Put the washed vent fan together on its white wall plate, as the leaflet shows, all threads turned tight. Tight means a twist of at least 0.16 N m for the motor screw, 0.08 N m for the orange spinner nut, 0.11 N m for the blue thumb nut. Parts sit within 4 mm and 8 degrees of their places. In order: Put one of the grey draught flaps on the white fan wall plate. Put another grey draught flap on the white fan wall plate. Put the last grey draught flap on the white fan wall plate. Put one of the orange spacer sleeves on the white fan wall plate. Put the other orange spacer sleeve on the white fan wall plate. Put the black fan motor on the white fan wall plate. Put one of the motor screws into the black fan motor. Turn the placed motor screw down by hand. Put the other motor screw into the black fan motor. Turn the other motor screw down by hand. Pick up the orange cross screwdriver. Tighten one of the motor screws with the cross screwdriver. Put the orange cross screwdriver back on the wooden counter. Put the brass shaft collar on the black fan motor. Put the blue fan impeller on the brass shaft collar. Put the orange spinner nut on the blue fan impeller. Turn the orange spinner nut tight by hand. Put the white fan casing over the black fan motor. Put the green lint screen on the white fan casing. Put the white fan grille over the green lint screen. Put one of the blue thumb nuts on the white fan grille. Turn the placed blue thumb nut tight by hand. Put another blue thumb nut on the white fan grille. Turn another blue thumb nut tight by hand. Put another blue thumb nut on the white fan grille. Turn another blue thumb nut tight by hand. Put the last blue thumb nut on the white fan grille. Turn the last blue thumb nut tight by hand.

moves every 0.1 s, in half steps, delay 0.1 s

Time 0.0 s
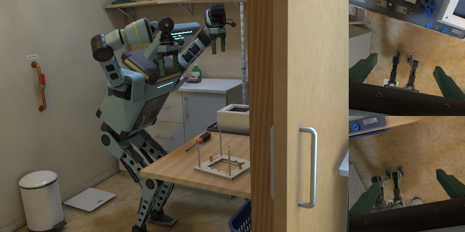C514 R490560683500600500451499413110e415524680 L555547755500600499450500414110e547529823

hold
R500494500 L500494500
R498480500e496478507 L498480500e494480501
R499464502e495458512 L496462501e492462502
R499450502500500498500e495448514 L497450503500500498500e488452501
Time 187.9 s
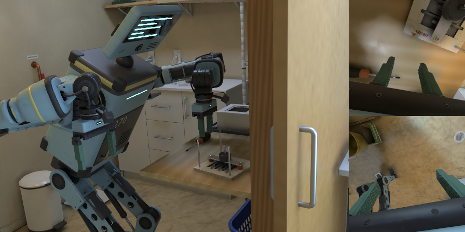C514 R439592498500600500444500417110e364558499 L522608597501600499449500414048e540551673

L493512570500406502500e502494564
L493514570500406502500e498494566
Re504504499 L492516572502406500500
L491516577502406500500
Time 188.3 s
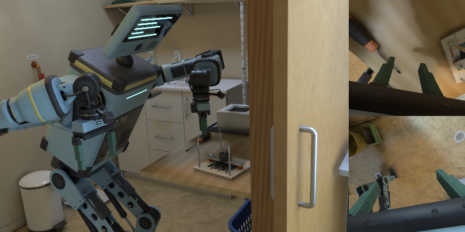C514 R439592498500600500444500417110e364558499 L521611613500600499517499401048e540549688

L491516579500408500500
L491522579500420502500
L493518570500440500500
L495512545502466500500
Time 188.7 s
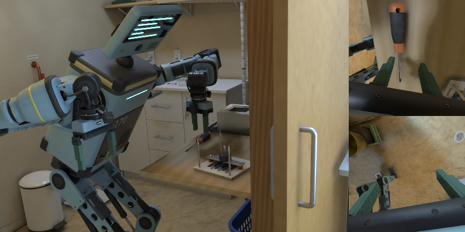C514 R439592498500600500444500417110e364558499 L519615630500600500574500432048e538550704

L498506517502486500500
hold
hold
L500516500
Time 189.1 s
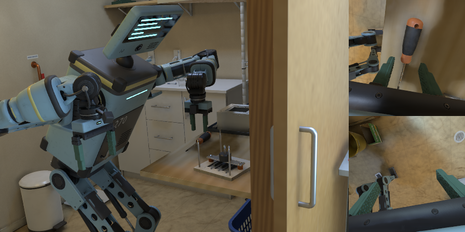C514 R439592498500600500444500417110e364558499 L518617635500600500584500445048e537551709

L500534500
L500546500
L500548500
L498544500
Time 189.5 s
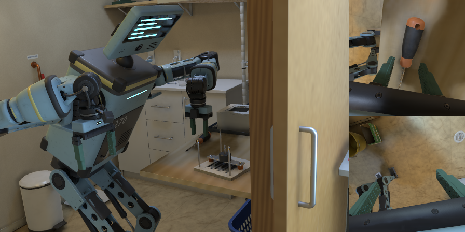C514 R439592498500600500444500417110e364558499 L518624635500600500584500445048e538556708

L498536500e503514497
L500520500
hold
L500502500
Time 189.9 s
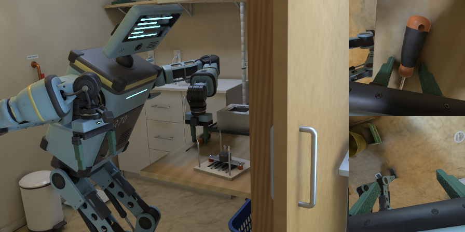C514 R439592498500600500444500417110e364557499 L518630635500600500584500445048e539558708

L500500500500500500460
L500500500500500502460
L500500500500500502460
L500500500500500500468
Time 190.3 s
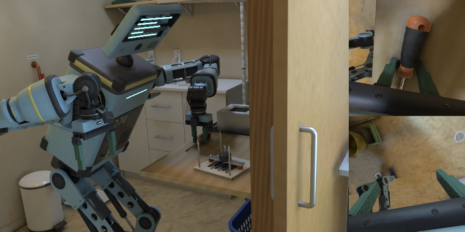C514 R439592498500600500444500417110e364557499 L518630635500600500584500445032e539558708

hold
hold
hold
hold
R524492523504490499460 L500488500
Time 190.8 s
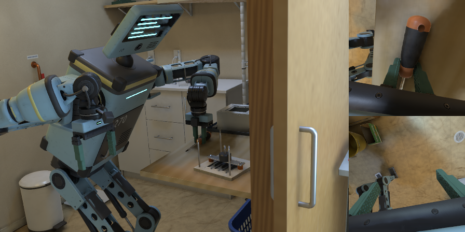C514 R439592498500600500444500417110e364557499 L518630635500600500584500445026e539558708

R551484547509478496460 L499474496498496500500
R573478568515464492460 L497458482495474503500
R584474580517452487467 L494448469492448508500
R588472587520442482500 L492452461491428515500
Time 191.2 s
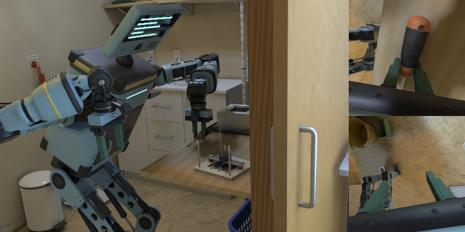C514 R450589509504600508462509408066e374560494 L518624633498600498590501456026e538556708

R589470591521436478500 L492458461490414517500
R587470591522434474500 L493466465491410521500
R584470594523430467500 L492470467491410523500e495482505
R583470597522430464500e591514493 L492472469494412526500e495482503
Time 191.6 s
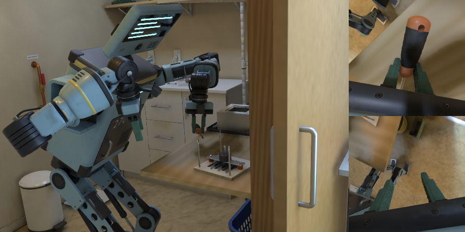C514 R469582529512595527512526404055e397565487 L516615625489598487598514517026e538554707

R579468598519432460500e591510500 L492472469497412530500e495488503
R576466602518434456500 L492472469500412533500
R572466603517438452500 L495472470502414532500
R567466607515446453500 L495474470503414536500
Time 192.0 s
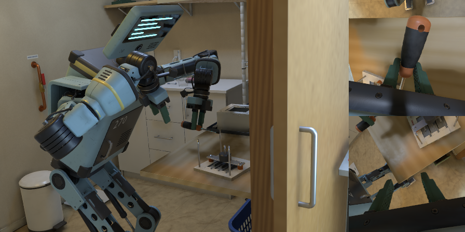C514 R488574553521584551569524432055e423569487 L514609617479594474555534576026e538551708

R561470608511452456500 L493474471506416540500e498492507
R556476605509462461500 L493474471507418542500e498492499
R552484598508470465500 L494472469509418543500e498490500
R540502576505482478500 L494472467512420547500e500490498
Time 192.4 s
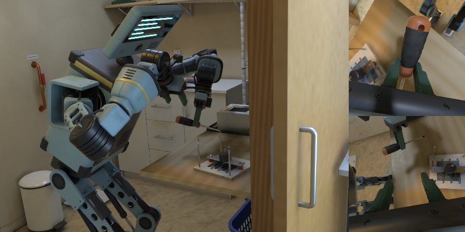C514 R500569575527573563590504457055e443573493 L512603611470588462489537592026e537549709

R527518551503492489500 L492472467513424550500e499490496
R515516525 L491468465515426552500
L491466463516426554500
L492462459518432553500
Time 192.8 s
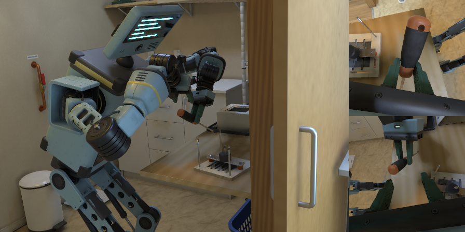C514 R503571583528570565592500461055e448575496 L511596603462579452431511572026e537547707

L492464459516442547500
L495476472510464531500
L499492490503486512500
hold
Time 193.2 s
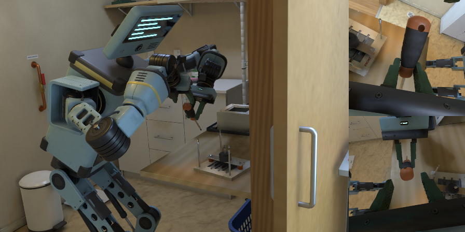C514 R503571582528570565592500460055e448575496 L509591598458574447414488550026e537545704

L500500502
hold
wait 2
L499500502
hold
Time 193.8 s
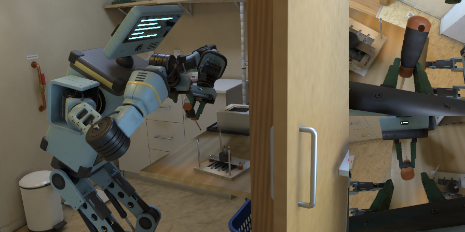C514 R503571582528570565592500460055e448575496 L509591598458574447414488550026e537545704

hold
hold
L502498500498500500500
R500502502
L502500500498500500500
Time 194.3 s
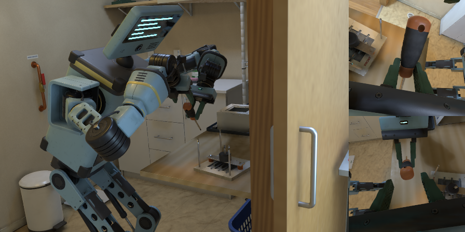C514 R503572583528570565592500460055e448575496 L509591598458573446414488550026e537545705

hold
hold
hold
R505514511
R512528522
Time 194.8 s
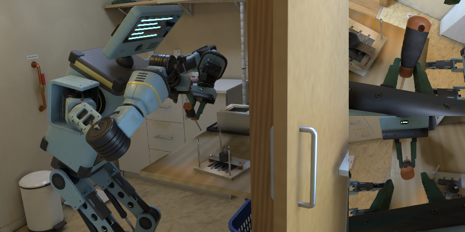C514 R504572583528570565592500460055e449576497 L510591598458573446414488550026e537545705

R516538531498498500500
R516542537
R516544539
R516542539e521516517
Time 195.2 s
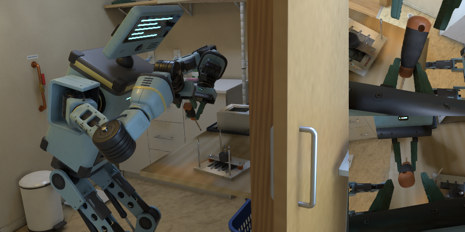C514 R506579589527571565592500461055e453579499 L510591598458573446414488550026e537545705

R513534534
R508526525
R504516516
R503506505502500501500
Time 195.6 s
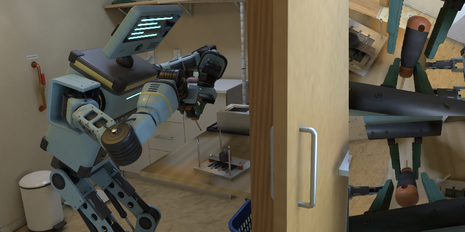C514 R509587596527571565592500461055e457582503 L510591598458573446414488550026e537545705

hold
R500500498500500500460
R500500498500500500460
R500500500500500500460
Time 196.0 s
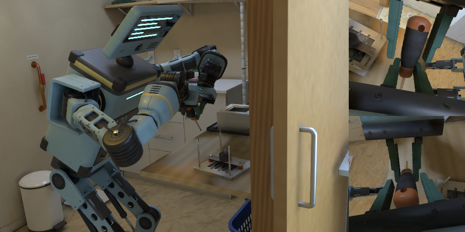C514 R509587597527571566592501461038e457583503 L510591598458573446414488550026e537545705

R500500500500500500468
hold
hold
L500500500500500500520
hold
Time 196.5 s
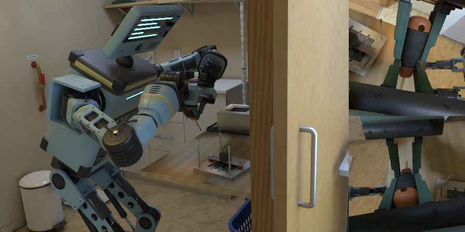C514 R509587597527571566592501461032e457583503 L510591598458573446414488550026e537545705

hold
hold
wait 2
L503492505
L513476517
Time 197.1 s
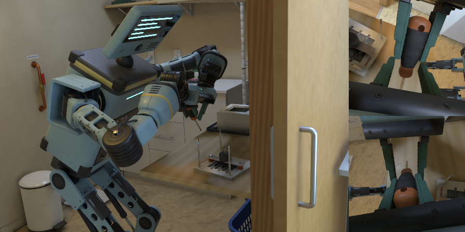C514 R509588597527571566592501461032e457583503 L510591598458573446414488550046e537545705

L519464526
L522462529
L516470523
hold
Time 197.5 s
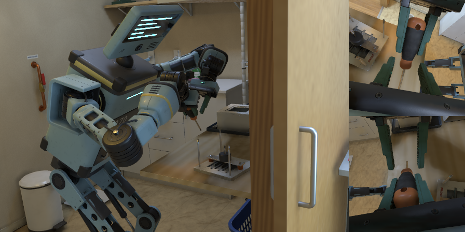C514 R509587597527571566592501461032e457583503 L514584603458573445414488550046e535544711

L500498502500500500500
hold
hold
R501470498 L510502532504498499500
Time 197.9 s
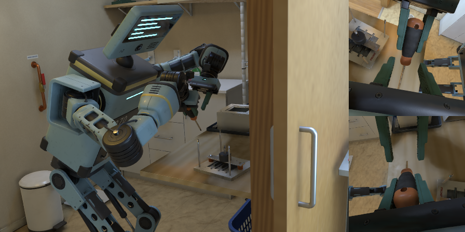C514 R509588597527571566592501461032e457583503 L514583604458573445414488550046e535544712

R507438494498500500500 L521502567510496498500
R518416483492498502500 L529502596516492496500
R531412467484498504500 L533504611521490495500
R548426446471498509500 L533504620525488494500e454500578
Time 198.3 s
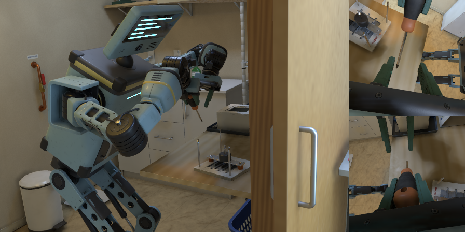C514 R512574594525573563593501462032e460575504 L519584619462578450412486545046e531545721

R562448428458496513500 L532504624529484493500e449500575
R570472418450494515500 L530504625531482492500
R577488412447492518500 L528506625531482490500
R578506410447494518500e524402554 L526506625532482488500e455532559
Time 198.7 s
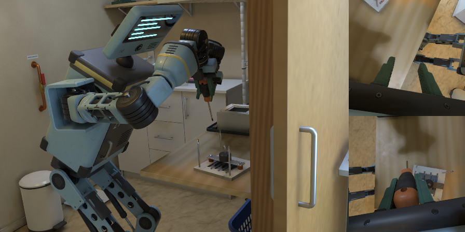C514 R526564578515591538594499466032e469558512 L526584646472589463406484531046e520546738

R576518408449494517500e514398554 L523504628532482488500e458542552
R570532410456496513500e518432553 L516502628532480488500
R567552421466496511500e529482550 L512504629530480486500
R551566442479498505500e523514527 L508504628527480485500
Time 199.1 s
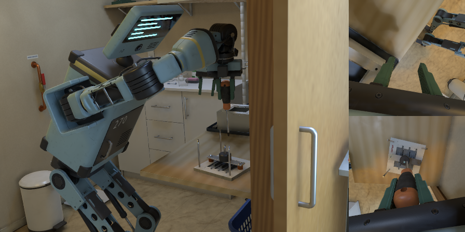C514 R541569560502600506596500470032e474540523 L530585673485597480402488514046e510554750

R532570465 L501504626525482485500
R516564481 L497506627524484488500
R508548492e500516494 L496512621520486489500e423540538
R503528497e501512496 L496526604513490493500e419532531
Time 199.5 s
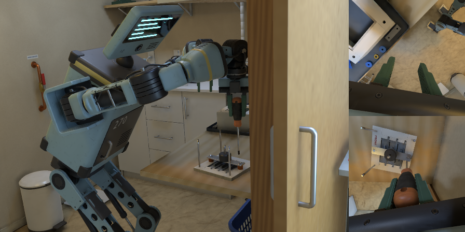C514 R547584553500600500596500471032e477545526 L530587703498600496400498498046e491566762

L496536580509496496500e430520526
L499524544505498497500e458508515
L500508515
R500500500
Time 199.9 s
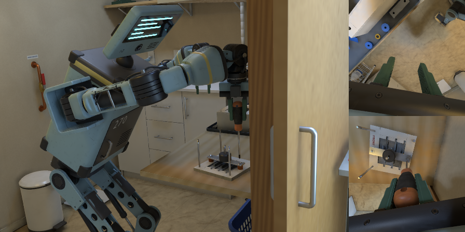C514 R547585553500600500596500471032e477546525 L529592713500600500400500495046e482568766

hold
hold
hold
R502510501
R505518505500498500500
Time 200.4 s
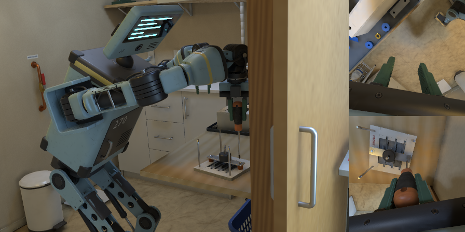C514 R547585553500600500596500471032e477546525 L529592713500600500400500495046e481568766

R503518505
R500512502
R500510500
R500508498 L500500500
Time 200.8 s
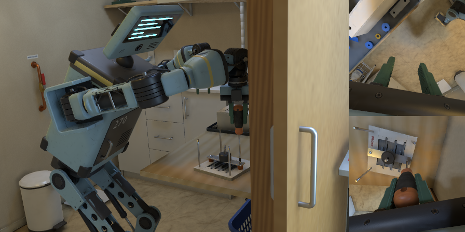C514 R548588554500600500596500472032e478548525 L529592713500600500400500495046e481568766

R500506500500504500500
R500506500500506500500
R500506500500506500500
R500508500500506500500
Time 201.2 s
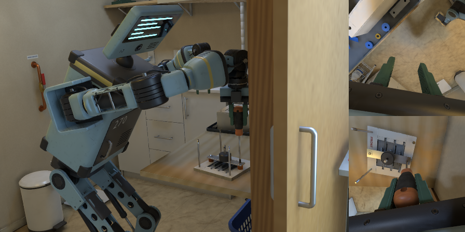C514 R548589554500600500595500469032e478549525 L529592713500600500400500495046e481568766

hold
hold
R500508500500530502500
R500508500500558502500
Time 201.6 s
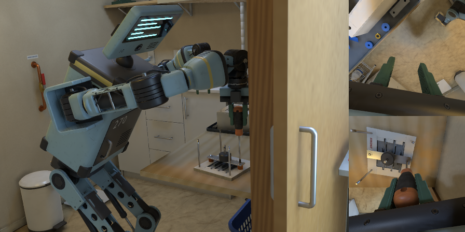C514 R548589554500600500594500465032e478549525 L529592713500600500400500495046e481568766

R500508500500566500500
R500508500500562500500
R500508500502556500500e497496497
R500508500502546500500
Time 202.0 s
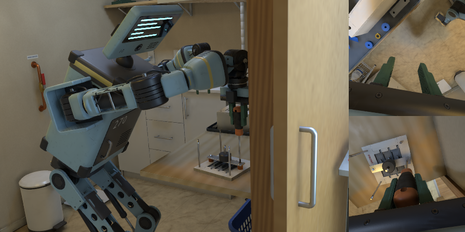C514 R548589554500600500569500427032e478549525 L529592713500600500400500495046e481568766

R500508500500528500500
hold
hold
R502508500502504501500
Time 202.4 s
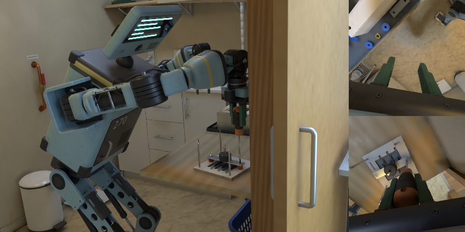C514 R548589554501600500557499418032e477548525 L529592713500600500400500495046e481568766

hold
hold
R500508500500516500500
R500508500500528500500
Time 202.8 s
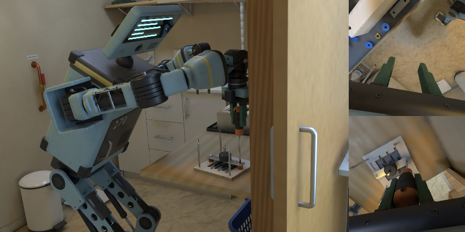C514 R548589554500600500553500415032e478548525 L529592713500600500400500495046e481568766

R500508500500522500500
R500508500500508500500
R502506500500490502500
R502504500502480501500
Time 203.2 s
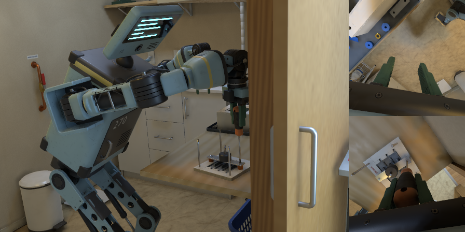C514 R548589554500600500549500413032e478548525 L529592713500600500400500495046e481568766

R500500500500482500500
R500494500
R500486500
R500480500
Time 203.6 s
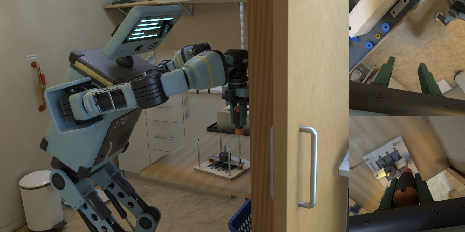C514 R548588554500600500556500417032e478548525 L530592713500600500400500495046e481568766

R500486500
R500494500
hold
hold
R495468503
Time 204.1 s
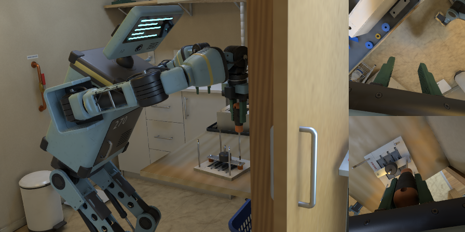C514 R548586554500600500556500417032e478547526 L530592713500600500400500495046e481568766

R488436511500498500500
R465422532500482500500e488456503
R442436554500466500500e477452491
R423468569500452500500e470458481
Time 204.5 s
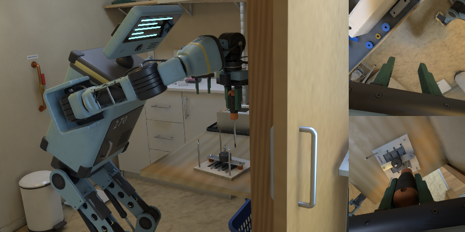C514 R541572560501600500565499424032e475538526 L530592713500600500400500495046e481568766

R416508575500448502500e478486477
R428540564500460502500e487514474
R448558546500476502500e497526480
R470560526500488502500e500528485
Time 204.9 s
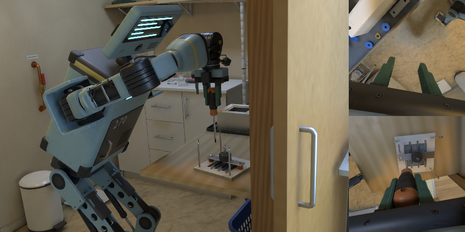C514 R527576573501600500583499445032e472537522 L529592713500600500400500495046e481568766

R485552512e501524489
R495530505
hold
hold
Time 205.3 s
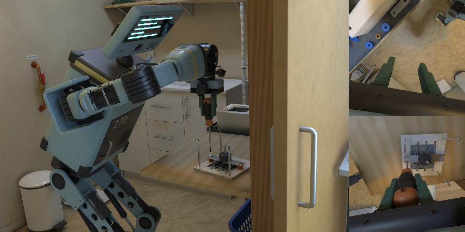C514 R524585575500600500585500448032e472542520 L530592713500600500400500495046e481568766

hold
R500508500
R500516500
R500516500
R500510500
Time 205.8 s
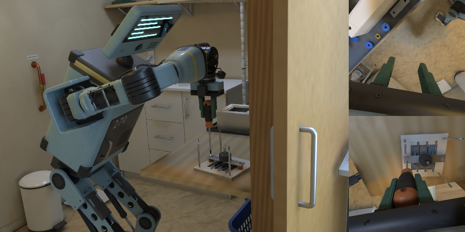C514 R524588575500600500585500448032e472543520 L530592713500600500400500495046e481568766

R500508500
R500508500
R500506500500502500500
R500506500500506500500
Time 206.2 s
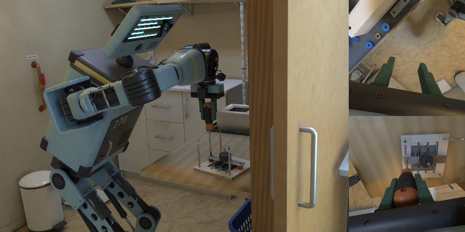C514 R524589576500600500585500448032e472544519 L530592713500600500400500495046e481568766

R500506500500508500500
R500508500500506500500
R500508500500504502500
hold
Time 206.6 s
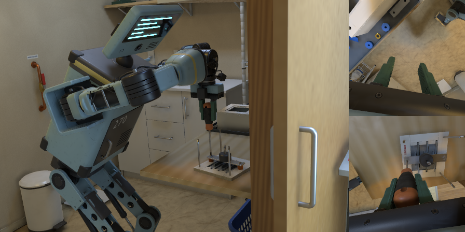C514 R524589575501600500583500444032e472544519 L529592713500600500400500495046e481568766

hold
hold
R500508500500528500500
R500508500500556500500e499490502
R500508500500566500500
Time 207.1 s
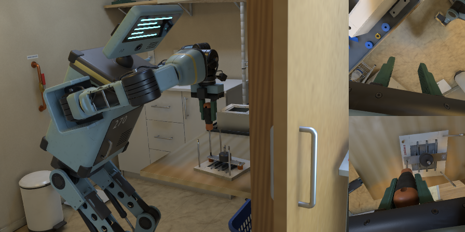C514 R524589576501600500578500438032e472544519 L529592713500600500400500495046e481568766

R500508500500562500500
R500508500500556500500
R500508500500548502500
R500508500500530502500
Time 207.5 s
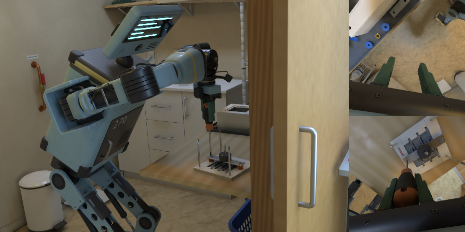C514 R524589576501600500544500410032e472542519 L529592713500600500400500495046e481568766

hold
hold
R500508500500516500500
R500508500500526500500
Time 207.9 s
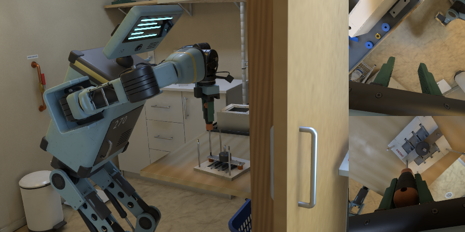C514 R524589576501600500532500405032e472542520 L529592713500600500400500495046e481568766

R500508500500522502500
R500508500500508502500e498494500
R500506500500490502500
R500504500500478500500
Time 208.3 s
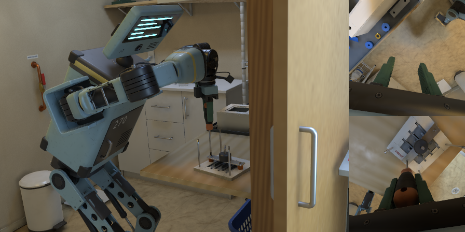C514 R524589576501600500521500402032e471541520 L529592713500600500400500495046e481568766

R500500500500482500500
R500496500
R500486500
R500480500
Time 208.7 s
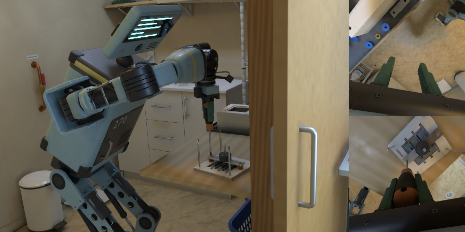C514 R524589576500600500532500405032e471541520 L530592713500600500400500495046e481568766

R500484500
hold
hold
hold
